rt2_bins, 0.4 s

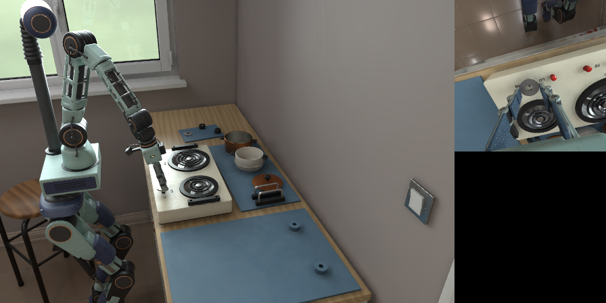R 349 -215 119, 21 0 -98, -1 100 0, 46. Base. Camera 268 -1572 1009, 21 84 -49, 97 -25 0

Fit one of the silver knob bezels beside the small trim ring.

0 130 129 114 128 128 128 189 128 128 128
